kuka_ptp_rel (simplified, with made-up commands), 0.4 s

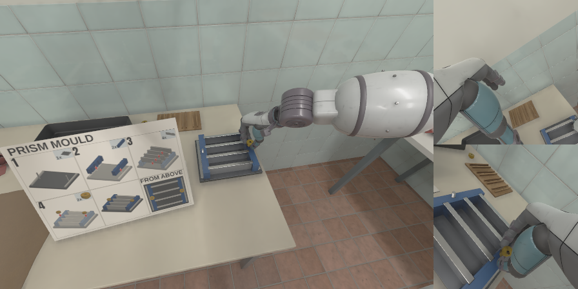R joints 121 68 -114 127 51 -48 54, 617 -231 78, -1 1 -100, 93 36 -1, 19, tips 21 36 153, 29 75 154, 6 76 154. L joints 130 16 -59 96 69 -115 69, 664 -72 589, 0 0 -100, -100 0 0, 119, tips 22 14 152, 30 -130 154, 6 -130 154. Torso joints 461. Base. Head -11 49. Camera 202 -16 576, 65 -13 -75, -20 -98 0

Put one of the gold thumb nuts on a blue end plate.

R: PTP_REL {A1 -2.64, A2 -5.19, A3 2.90, A4 2.64, A5 -7.13, A6 -21.39, A7 30.47}
R: GRIP(3.5)
L: PTP_REL {A1 0.23, A2 -0.12, A3 0.05, A4 -0.12, A5 0.02, A6 -0.11, A7 -0.01}
SET_torso({t1 -1.2})
